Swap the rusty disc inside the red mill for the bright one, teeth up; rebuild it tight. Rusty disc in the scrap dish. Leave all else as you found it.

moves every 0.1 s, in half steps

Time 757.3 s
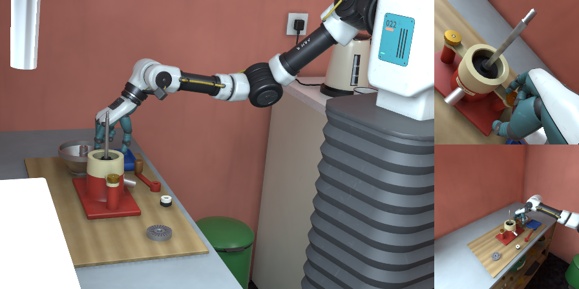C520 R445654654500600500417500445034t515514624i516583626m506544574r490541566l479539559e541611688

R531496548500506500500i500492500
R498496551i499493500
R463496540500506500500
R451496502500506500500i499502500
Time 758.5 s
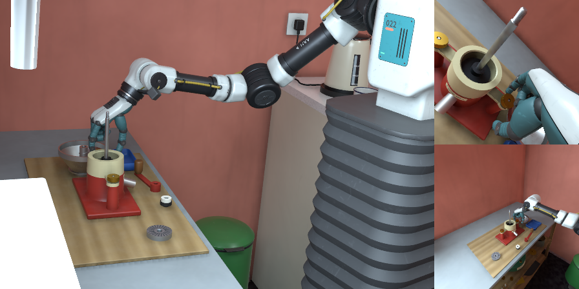C520 R441654653500600500413500451034t515514624i515583625m506544574r490541566l479539559e539610684

R543498499500504500500i501493499
R544498522500504500500
R534496544500504500500i500492499
R501496554500506500500i499494500
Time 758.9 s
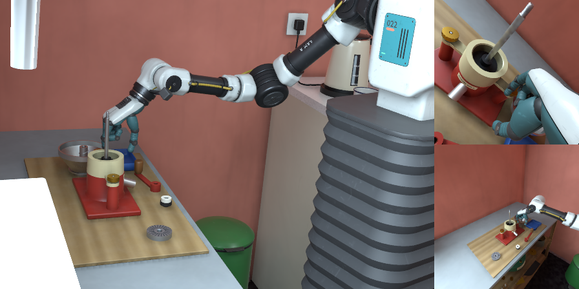C520 R448654658499600500412500453031t515514624i517577625m506544574r490541566l479539559e545612693

R466496543500506500500i498497500
R454496504500506500500i499502501
R462494466i499504500
R485496450501504502500i499504500
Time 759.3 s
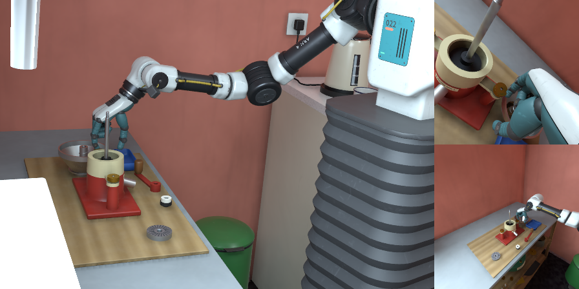C520 R439654659500600501410500457031t515514624i514577625m506544574r490541566l479539559e540610689

R508496447501506502500
R522496460500504500500i502501501
R526496480500502500500i503497501
R525496498i502495500
